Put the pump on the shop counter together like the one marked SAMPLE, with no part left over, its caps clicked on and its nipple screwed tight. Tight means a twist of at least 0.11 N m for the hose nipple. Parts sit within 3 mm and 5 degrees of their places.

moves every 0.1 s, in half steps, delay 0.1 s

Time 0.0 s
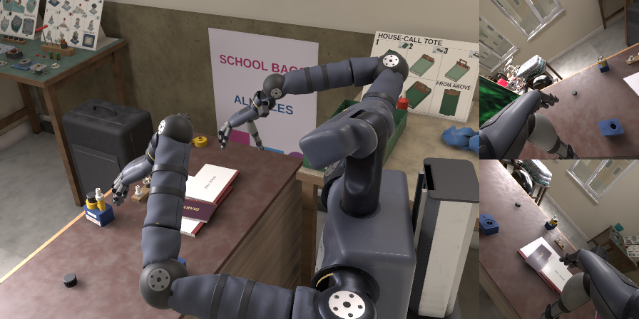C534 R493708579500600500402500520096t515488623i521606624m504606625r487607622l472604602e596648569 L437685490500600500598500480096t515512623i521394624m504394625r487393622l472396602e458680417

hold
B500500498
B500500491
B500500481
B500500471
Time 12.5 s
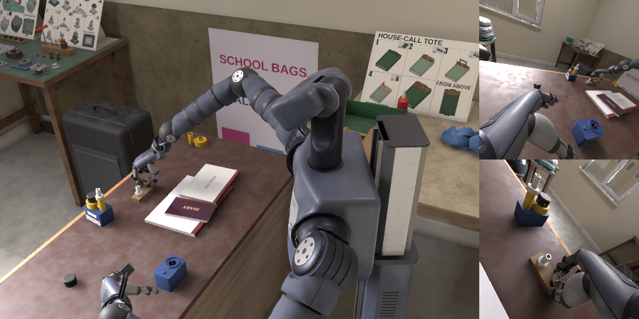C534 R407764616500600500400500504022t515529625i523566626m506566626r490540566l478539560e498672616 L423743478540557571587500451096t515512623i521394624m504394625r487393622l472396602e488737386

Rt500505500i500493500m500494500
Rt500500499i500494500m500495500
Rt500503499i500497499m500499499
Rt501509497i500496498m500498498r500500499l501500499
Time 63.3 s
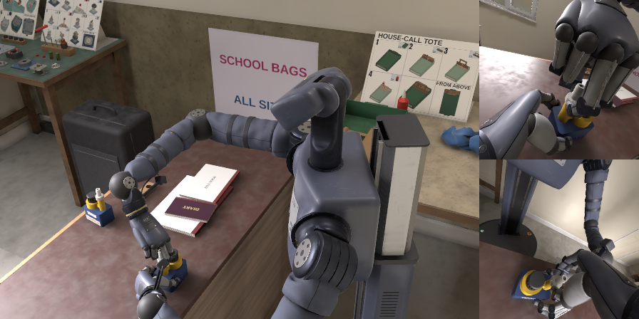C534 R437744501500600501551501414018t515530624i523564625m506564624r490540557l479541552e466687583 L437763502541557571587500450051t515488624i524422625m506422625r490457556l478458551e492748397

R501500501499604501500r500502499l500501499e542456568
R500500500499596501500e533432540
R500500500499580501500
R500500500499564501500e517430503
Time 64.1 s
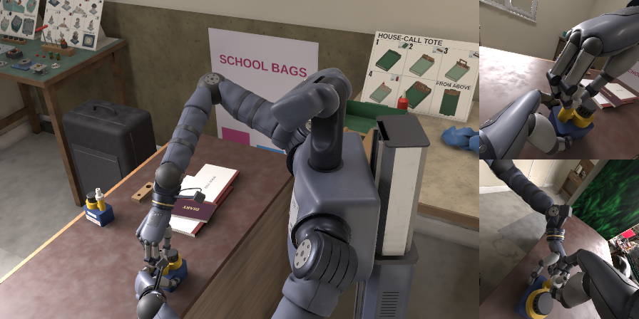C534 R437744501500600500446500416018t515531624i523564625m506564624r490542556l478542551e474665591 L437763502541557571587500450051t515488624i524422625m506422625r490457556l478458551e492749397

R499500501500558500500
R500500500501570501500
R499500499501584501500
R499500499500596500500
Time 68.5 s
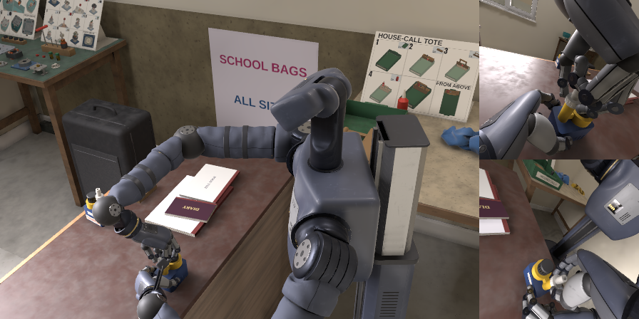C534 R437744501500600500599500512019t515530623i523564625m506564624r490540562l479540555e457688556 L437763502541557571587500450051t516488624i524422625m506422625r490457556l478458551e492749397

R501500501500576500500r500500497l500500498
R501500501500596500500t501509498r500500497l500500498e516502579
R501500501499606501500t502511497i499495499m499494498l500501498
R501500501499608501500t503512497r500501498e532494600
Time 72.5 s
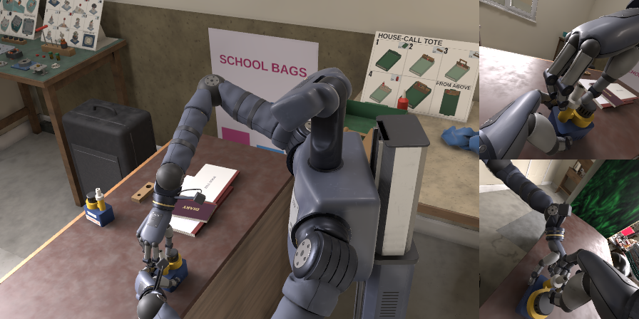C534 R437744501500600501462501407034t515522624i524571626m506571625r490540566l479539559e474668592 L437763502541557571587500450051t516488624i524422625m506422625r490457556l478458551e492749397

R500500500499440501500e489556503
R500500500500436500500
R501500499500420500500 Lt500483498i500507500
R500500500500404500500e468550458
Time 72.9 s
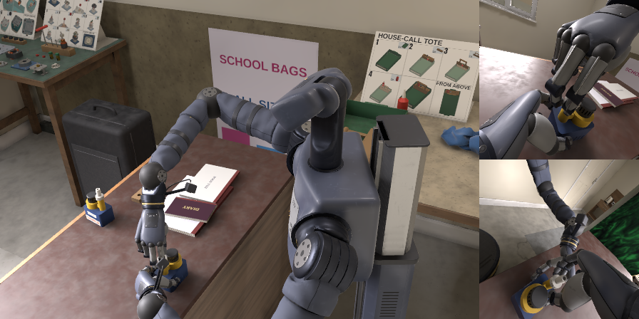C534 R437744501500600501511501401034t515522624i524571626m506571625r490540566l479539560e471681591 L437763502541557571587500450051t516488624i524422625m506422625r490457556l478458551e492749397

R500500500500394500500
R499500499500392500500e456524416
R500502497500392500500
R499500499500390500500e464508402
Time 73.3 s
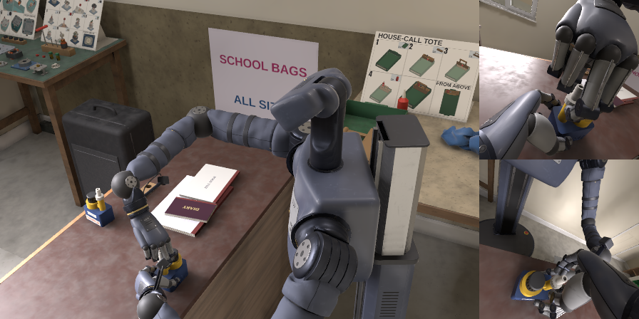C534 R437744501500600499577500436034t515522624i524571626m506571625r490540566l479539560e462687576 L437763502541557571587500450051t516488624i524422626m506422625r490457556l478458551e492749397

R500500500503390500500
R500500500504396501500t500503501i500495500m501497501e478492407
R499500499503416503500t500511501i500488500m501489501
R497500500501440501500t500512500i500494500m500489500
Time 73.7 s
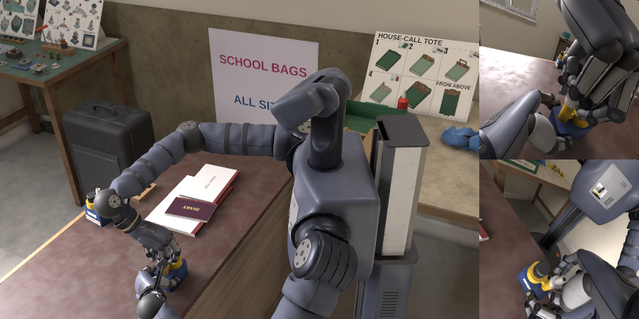C534 R437744501500600499600500504025t515526625i524566626m507567626r490540566l479539560e458687558 L437763502541557571587500450051t516488624i524422626m506422625r490457556l478458551e492749397

R499500501503466500500t500506499i500494499m500494499
Rt500504498m500499498
Rt500510497i499492498m500496498r500501498l500501498
Rt501516495i498491497m499493497r500500497l501500497
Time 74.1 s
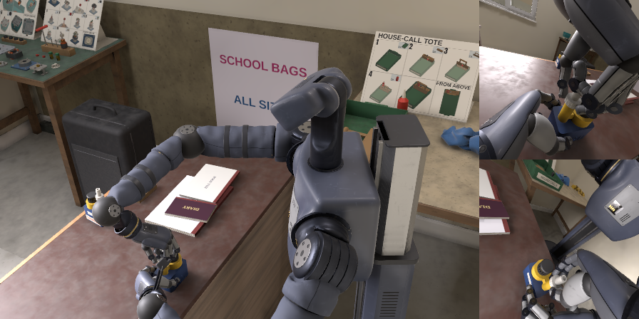C534 R437744501501600500598499519019t515529624i524563626m506563625r490540565l479539559e457687554 L437763502541557571587500450051t516488624i524422626m506422625r490457556l478458551e492749397

R500500500500506503500t501517495i498491497r500500497l501500497
R500500500500528503500i498491497m500493497r500500497l501501497
R500498500500554500500r500500497l501500498e505498538 Le499500499
R500500503500578500500r500500497l500500498
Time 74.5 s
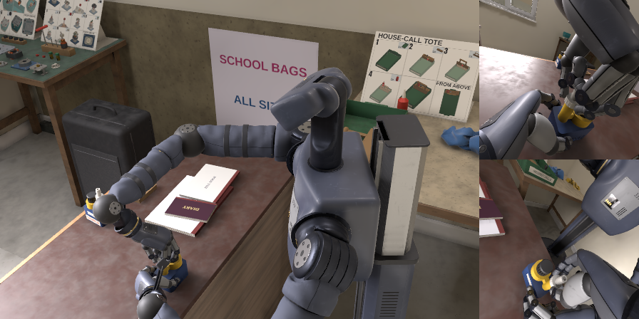C534 R437745501500600500600500499018t515529624i524563625m506562625r490540561l479540555e458687558 L437763502541557571587500450051t515488624i524422626m506422625r490457556l478458551e492749397

R500500503500594500500r500500497l500500498e519502582
R500500503499602501500
R501500501499602501500r500501497l500501498e530494593 Le500500500
R501500501499602501500
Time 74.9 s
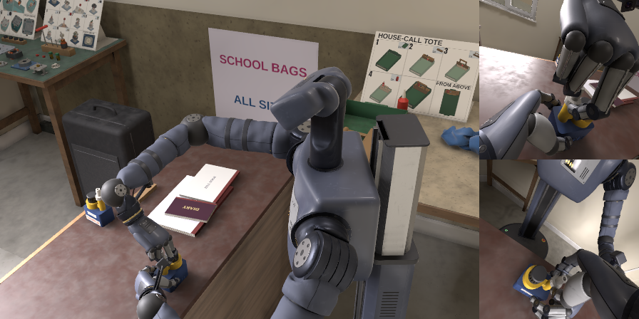C534 R437745501499600501575501434018t514529624i524562625m506563625r490540558l479540553e462687576 L437763502541557571587500450051t515488624i524422626m506422625r490457556l478458551e492748397

R501500501500604500500e540476583 Lt502483498i499508499m499509497
R501500501497604500500r499501499l500501499
R501500501499600501500e541452561
R501500501499586501500
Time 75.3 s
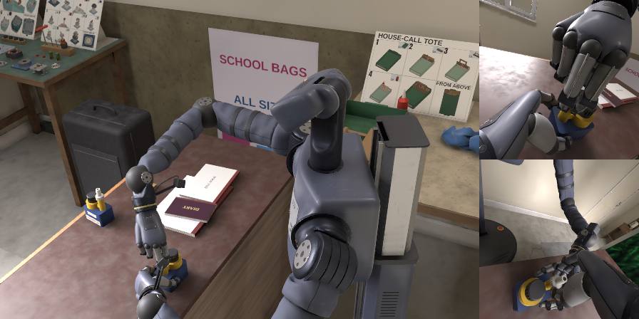C534 R437745501500600501510501401018t514530624i524563625m506563625r490542557l478541551e470680591 L437763502541557571587500450051t516488624i524422626m506422625r490457556l478458551e492749397

R500500500499572501500r500502499e521426512
R500502500499566501500
R500500500500560500500
R501500501500554500500
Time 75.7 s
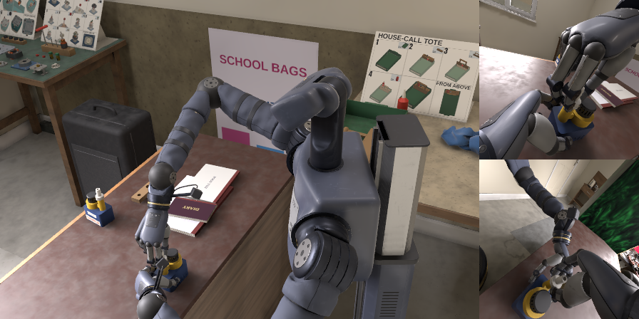C534 R437745501500600500462500408018t515529624i524563625m506563625r490543556l478541551e474664590 L437763502541557571587500450051t516488624i524422626m506422625r490457556l478458551e492748397

R501502501500550500500e503470486
R503502500500550500500e497520506
R501502501501564499500e489562517
R499502501500582500500e479568502
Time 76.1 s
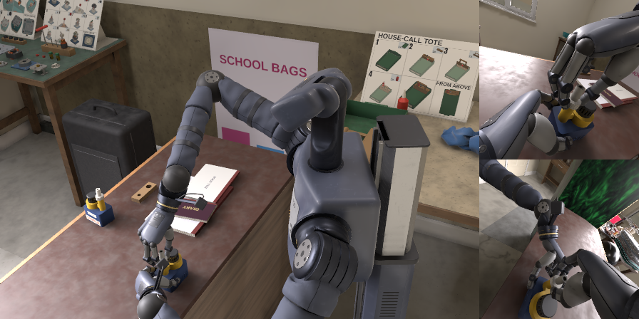C534 R437745501500600501429501429018t514530624i524563625m506563625r490543556l478541551e473666590 L437763502541557571587500450051t516488624i524422626m506422624r490457556l478458551e492749397

R499500501500588500500
R500500500501584501500
R500502500501576501500
R500502500500570500500
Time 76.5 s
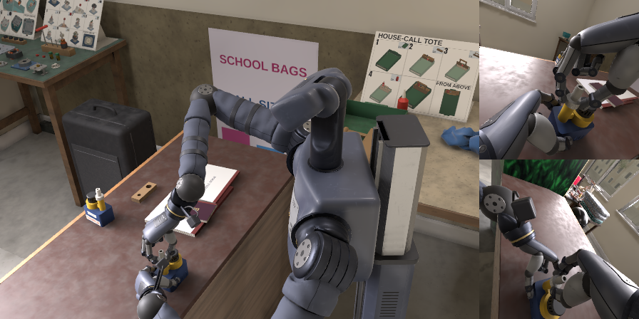C534 R437745501500600500402500482018t514530624i524563625m506563625r490543556l478541551e467672583 L437763502541557571587500450051t516488624i524422626m506422625r490457556l478458551e492749397

R500502500500566500500t504516495i499490497e473498441
R500502500501564499500
R501502499501562499500t507516495
R500502500500560500500e483494442
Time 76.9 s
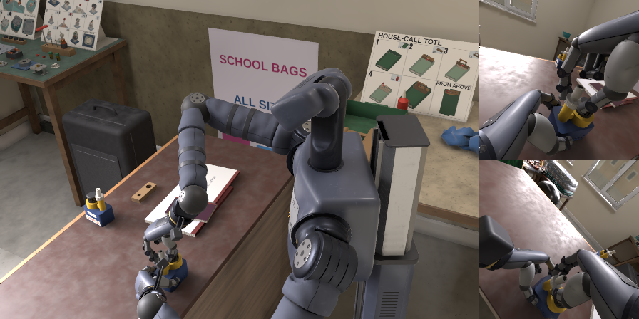C534 R437745501500600500404500529017t512530624i525561625m507563625r490543556l478541551e462673571 L437763502541557571587500450051t516488624i524422626m506422625r490457556l478458551e492749397

R500500500501556501500
R501500501503552500500t509516496m499491497
R501502501501538499500
hold
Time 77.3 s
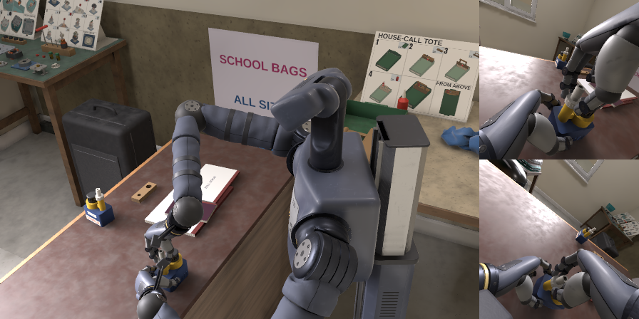C534 R437745501500600500420499560017t511530624i525560625m506564625r490543556l478541551e460673562 L437763502541557571586500450051t516488624i524422626m506422625r490457556l478458551e492749397

R501500501
Rt511516496
Rt510514496i498493498m500492497
Rt504507499i499497499m500496499
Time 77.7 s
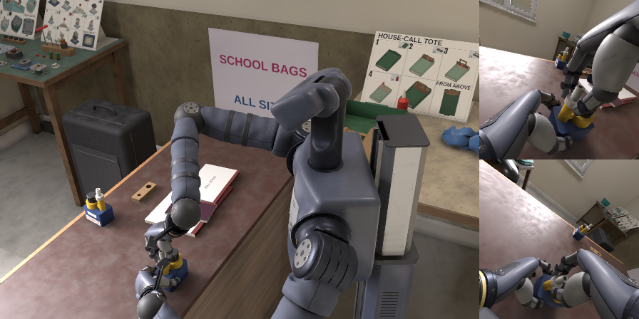C534 R437745501500600501421499562017t513530624i525561625m506564625r490543556l478541551e460673562 L437763502541557571586500450051t516488624i524422626m506422625r490457556l478458551e492749397

Rt499500500i500501500m500501500 Lt501485498i499507499m500508498
R500498500t499498500i500502500m500502500 L499498499t500493500i500503500m500504500
R500496500t500497500i500503500m500503500 Lt500501500i500499500m500499500
R500474500500496500500t500496500i500503500m500504500 L500496500t500502500i500498500m500498500
R500444500500488500500t501499500i499503500m500501500r500499502l500499502e512462520 L500496500t500502500i500497500m500497500
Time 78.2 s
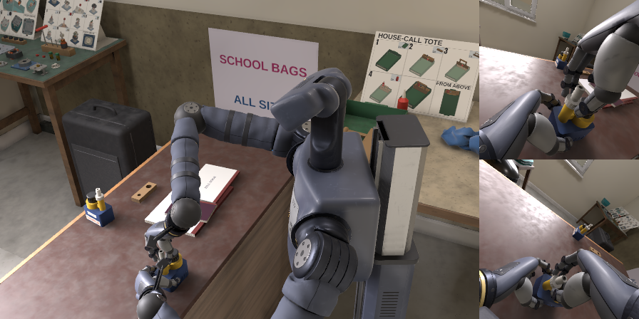C534 R437743501500600501421500561025t512526624i525565625m507567626r490543556l478541551e460672562 L437763502541557571587500450055t516490624i524420626m506420625r490457556l478458551e492748397

R500418508500478500500t502492500i499509500m500507500r500498504e522446535 L494486489497500503500t500503500i500496500m500496500
R502408518500472500500t502498500i499505500m500503500r500499503l501498505e529446553 L485474475490500507500t500508500i500490500m500491500r500501502l500501501
R502418535500468500500t502493500i499508500m500507500r500499506l500499504e537456571 L478462459485500510500t500513500i500484500m500485500r500502506l500500503
R502434549500464500500t502498500l500500502e543470585 L472456448482500510500r500501505l500501504
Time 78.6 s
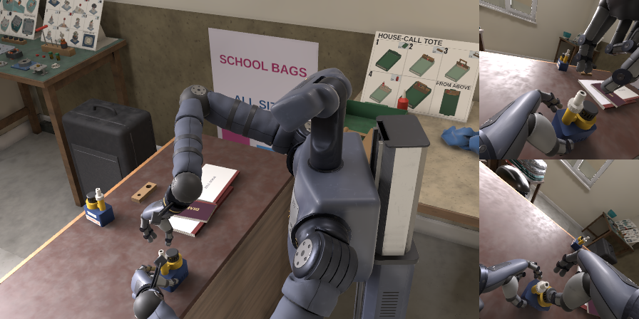C534 R437725505500600501411499545036t514521624i524572625m507573626r490541561l478539556e466661572 L434759497538563567587501450074t515498625i524409626m506410625r490458558l478459552e490745394

R502452549500470500500t501492500i500508500m500508500r500500503l500500502e541484581 L469454445479500510500m500493500r500501503l501503504
R501466540500478500500t501488500i500511500m500510500r500500502e534492560 L471456450479500510500r500500502l501502505
R500482523500486500500r500500502 L477466458485500507500r500500502
Rt500494500l501500502 L482474469489502506500r500500502
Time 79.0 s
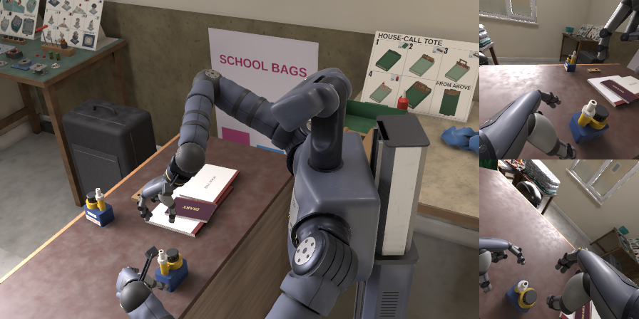C534 R438717513499600501404499528059t515510625i524584626m507584626r490541565l478539558e473659586 L428750486533574558587500450087t515504624i524402626m506403625r490459563l479461558e485736388

Rr500499501 L491486483t500499500r500500502l500500501
R500500500r500499501 L497494494499500501500r500500502l500500501
hold
L500500500r500501501
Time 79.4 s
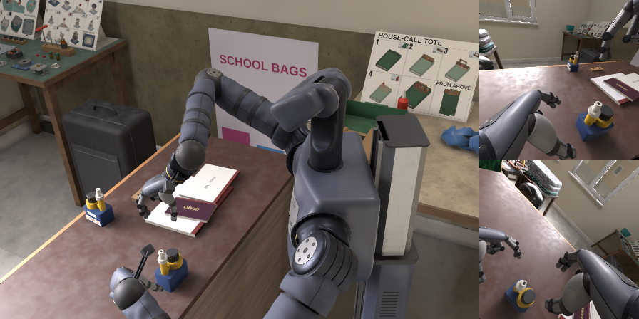C534 R438717513499600501404499528062t515508625i524585625m507585626r490540566l479539559e473659586 L426748484532576556587500450086t515503625i524402626m506403625r490459565l478461559e484735387

Rt500501500i500498500m500498500 Lr500501501
R498508493500492500500t500503500m500498499 L504508507506500497500i500501500
R498520482499482499500t500501500i500499500 L509518517513502493500i499500500
R499532472499472499500t500504500i500496500m500497500 L515528525520502488500i500501500
R499540466500466500500t500502500i500498500m500499500 L518532531525500485500
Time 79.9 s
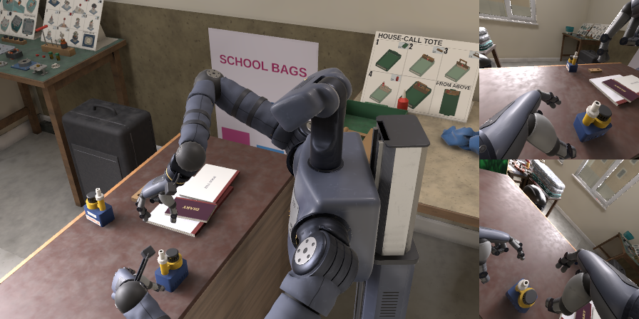C534 R437720511500600500402500519059t515510625i524584625m507583625r490540566l479539559e472662586 L428751486535572560586500449085t515503625i524403626m506403625r490460566l478461559e486738389

R499542463500464500500t501500500i500499500 L519532529522500485500
R498540465499464499500t500504500i500495500m500495500 L516526527518502490500
R498534470499470499500e493516499 L515524525511502494500
R498524479499478501500t500504500i500495500m500495500 L516524527
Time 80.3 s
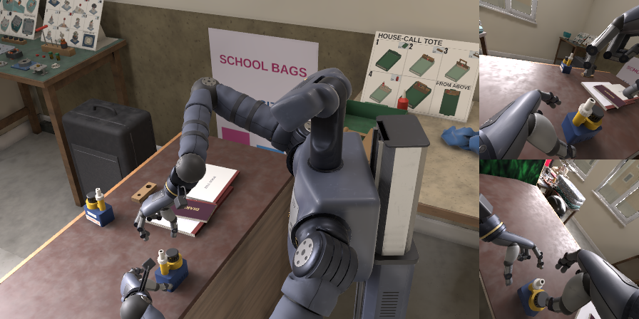C534 R437729503501600500400501493051t515513625i524579625m507579625r490540566l479539559e469667585 L431756492542559570586500449085t515503625i524404626m506403625r490460566l478461559e490744393

R500512486499488501500t500504500 L519522529
Ri500498500 L519520529t500499500m500502500
Rt499500500i500499500 L518520528t500490500i500508500m500510500
Rt500503500i500498500m500498500 L516522527t499488500i500510500m500512500
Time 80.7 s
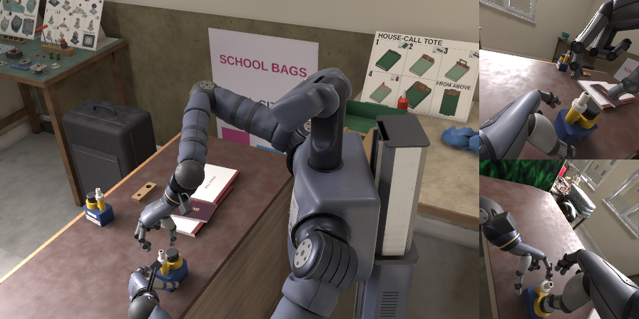C534 R437731501500600500401500486043t515517625i524575625m507576625r490540566l479539559e469668584 L435761498542558570586500448083t516502625i524404626m506404625r490460566l478461559e491747396

Rt500501500i500500499m499500500 L510514518t499489499i500510499m500512500
Ri500501500 Lt500490499i500510499m500512500
Ri500501500m500501500 Lt500490500i500511500m500505500
Lt500496500i500506500
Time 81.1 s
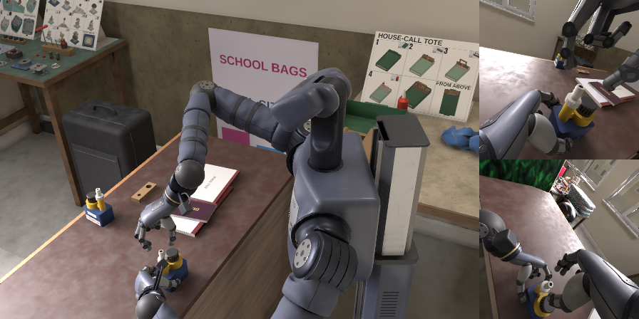C534 R437731501500600500401500486042t515518625i524575625m506575625r490540566l479539559e469668584 L437763501542558570586500448054t515488624i524419625m506420625r490460566l478461560e492749397

Lt500499500i499500500
Lt500493500i499503500m500505499r500500499l501500499
Lt501486499i499506500m500508499r500500497l501500497
Lt501484498i499508499m500509498
Lt501483498i500509499m500510498r500500497l501500497
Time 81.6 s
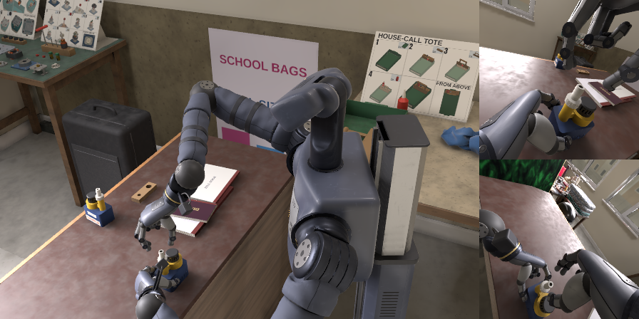C534 R437731501500600500401500486042t515518625i524575625m506576625r490540566l479539559e469668584 L437763501542558570586500448051t515486624i523420625m506420625r490460563l479461557e492748397

Lr500500497
Lr500500497l500500498
R500510500500498500500 Lr500500497l500500498
R500524500
R500534500 Lr500499497l500499498
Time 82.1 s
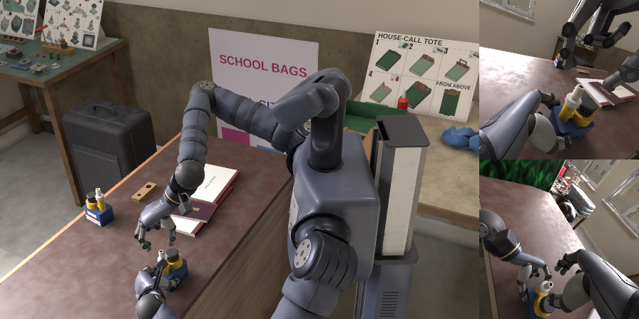C534 R437733501500600500401500485042t515518625i524575625m506576625r490540566l479539559e469669584 L437763501542558570586500448051t515487624i524420625m507420625r490460560l479461554e492748397

R500534500
R500532500
R501530501 Lr499499499l500499499
R501526501
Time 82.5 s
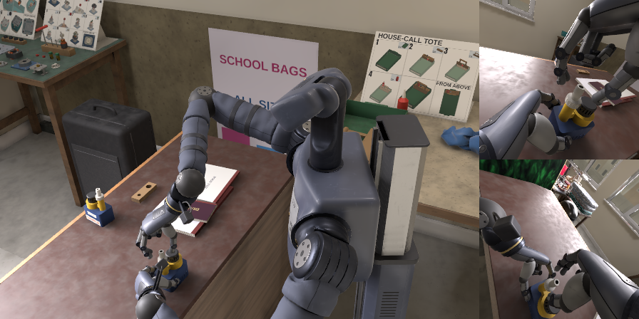C534 R437740501500600500401500485042t515518625i524575625m506576625r490540566l479539559e467673584 L437763501542558570586500449051t515487624i524421625m507421625r490459557l479460552e492748397

R501524499
R500518500 Lr500498499l500499499
hold
hold
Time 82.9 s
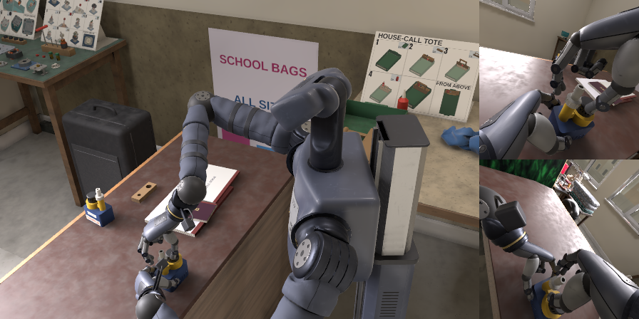C534 R437744501500600500401500485042t515518625i524575625m506576625r490540566l479539559e467676584 L437763501542558570586500448051t515487624i524421625m507421625r490458556l478458551e492748397

Rt500502500i500499500m500499500
Rt500511500i500490500m500490500
Rt500512500i500488500m500488500
Rt500512500i500488500m500488500
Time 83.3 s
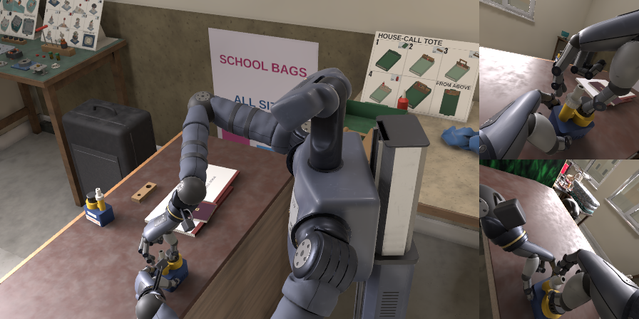C534 R437744501500600500401500485026t515526625i524567625m506567625r490540566l479539559e467676584 L437763501542558570586500449051t515487624i524421625m507421625r490457556l478458551e492748397

Rt500502499i499500500m500500499
R500500500t501506498i499501499m500501499r500500498l500500499
Rt501512496i499498498m500498498r500500497l500500497
Rt501514495i500495498m500496498r500500497l501500497
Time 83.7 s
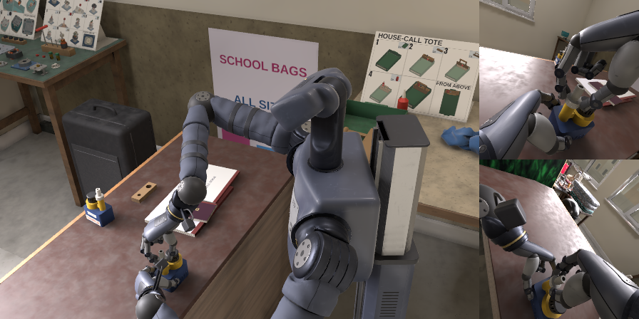C534 R437744501500600500401500485021t515529624i523565625m506565624r490540564l479539558e467676584 L437763501542558570586500449051t515487624i524420625m507421625r490457556l478458551e492748397

Rt501515496i500494499m500495499r500500497
Rr500500497l501501498
Ri499494499r500500497l500500498
Rr500500497l500500498
Rr500500497l500500498
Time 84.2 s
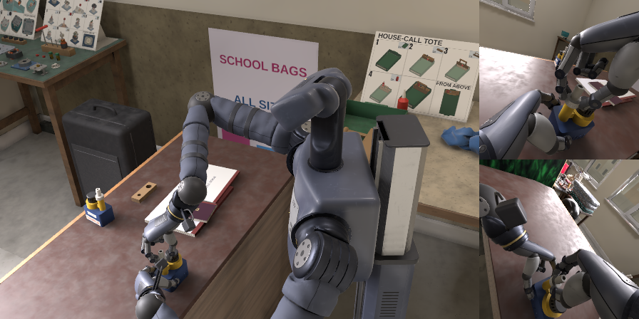C534 R437744501500600500401500485019t515530624i524564625m506564624r490540560l479540555e467676584 L437763501542558570586500449051t515487624i524420625m507421625r490457556l478458551e492748397

Rl500501498
hold
Rr500501498l500501498
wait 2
R499500499500518500500r499502499l500501500e491494478
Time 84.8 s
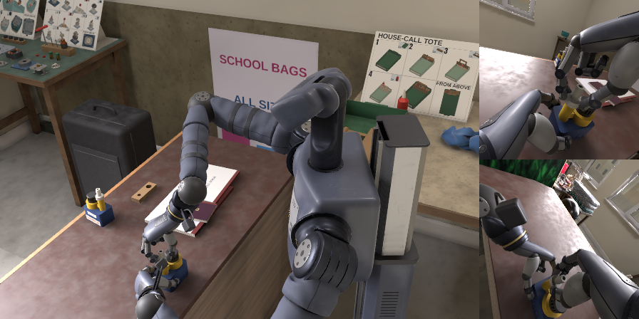C534 R437744501500600500401500485019t515530624i524564625m506564624r490541557l478541551e467676584 L437763501542558570586500449051t515487624i524420625m507421625r490457556l478458551e492748397

R499502499501546501500
R499502499501562501500
R499504499500568500500
R499504501500568500500t506514496m499495497r500501500e478510440
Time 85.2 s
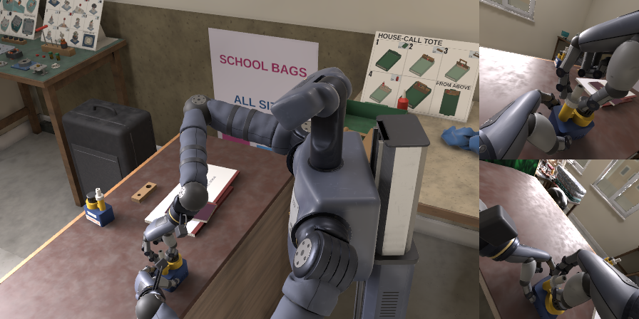C534 R437744501500600500402500518018t511530624i524563625m507564625r490542556l478542551e462677574 L437763501542558570586500448051t515486624i524420625m506420625r490457556l478458551e492748397

R499502501501568499500
R500500500501548499500t510514496m499495498
R499500499501522501500
Rt512513496i498494498m500497499
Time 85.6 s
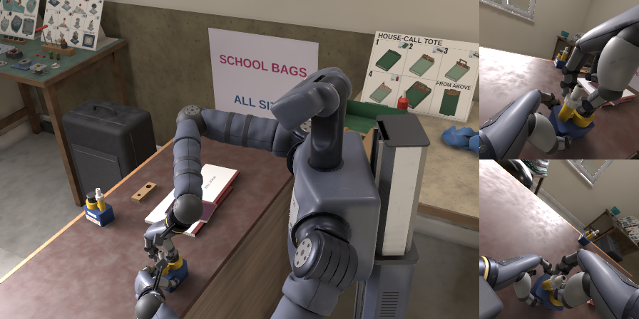C534 R437745501501600500416500554017t510531623i524563625m506562623r490543556l478542551e460678566 L437763501542558570586500448051t514486624i524420626m507420626r490457556l478458551e492748397

R499502501500502500500
Rt511512497m500497499
R499500499t505506499i500497499m500499500
R499498499t499500500i501500500m500501500 Lt503485498i499508499m499509498
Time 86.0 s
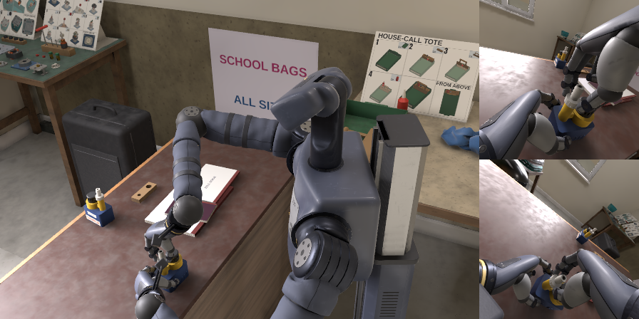C534 R437745501500600500416500554017t510531623i524563625m506562623r490543556l478542551e460678566 L437763501542558570585500448051t514486624i524420626m507420626r490457556l478458551e492748397

Rt500498500i500502500m500502500 Lt501493500i499504500m500504500
R499496499t501497500i500503500m500503500 L501498501t500501500i500499500m500499500
R500474500500496500500t502497500i500505500m500504500 Lt500502500i500498500m500498500
R500444500500488500500t503498500i500502500m500502500r500499502l500499501e510460515 L501496501t500503500i500497500m500497500
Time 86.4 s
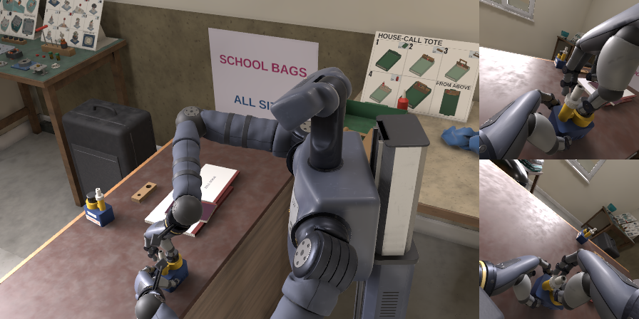C534 R437744501500600500416500554023t509527623i524566625m506565624r490543556l478542551e460677566 L437763501542558570586500448054t514488624i524419626m506419626r490457556l478458551e492748397

R500420508500478500500t504490500i500509500m500510501r500498503l501498503 L494488489496498501500t500503500i500496500m500496500
R502408518500472500500t504497501i499502501m500503502r500497504l501497504 L484476473492498506500t500508500i500491500m500491500r500501502l500501501
R502416535500468500500t503491501i499509500m500510501r500499505l501499505 L472462460485500510500t501514500i500486500m500486500r500501504l501502505
R502434549500466500500t502498500i500502500m500504500r500500504 L467454451480500512500r500503505l500501504
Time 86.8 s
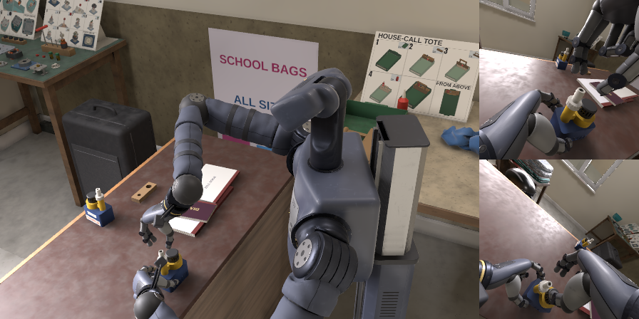C534 R437727504500600500408500540036t513521624i524572625m506572625r490540560l479539555e465667576 L435760498540562568586500449068t514494625i524411626m506411626r490458557l478459552e489745394

R502454552500470500500t501490500i500510500m500510500r500499503l500500503 L466452448480500512500r500502506l501502504
R502468541500476500500t501490500i500510500m500509500r500500502 L469456451482500510500r500500504l501502503
R500482523500486500500r500500502l500500502e525488535 L475464459483502509500r500499503l501501503
R500492508r500500502e510492513 L480474469487502507500r500500502
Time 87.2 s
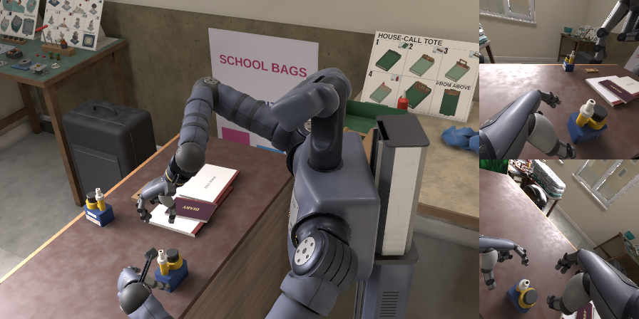C534 R437718513500600500402500520058t515511624i524584625m506583625r490540564l478539558e473665589 L428751487535574558586500449086t515504624i524403626m506403626r490460564l479462557e484736389

L488486483r500500502
Rr500500501 L496494493l500500501
Lr500500501l500500501
hold
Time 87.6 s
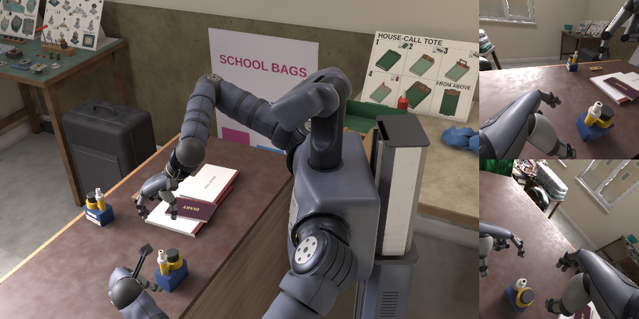C534 R437717514500600500402500520062t515508624i524586625m506585625r490540566l478540560e473665589 L426748483533577555586500448086t515504624i524403626m506403626r490459566l479461559e484734388

hold
hold
hold
hold
